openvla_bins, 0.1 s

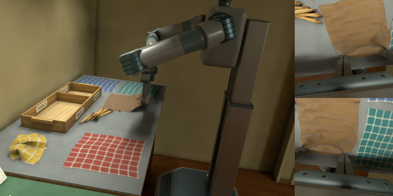R 3 -41 1717, -10 94 34, 14 -33 94, 2. L -19 12 1563, -10 94 33, 14 -32 94, 2. Base. Camera 604, 10 -94 -34

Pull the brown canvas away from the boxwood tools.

137 136 130 128 128 128 0 137 136 129 128 128 128 10 128 128 128
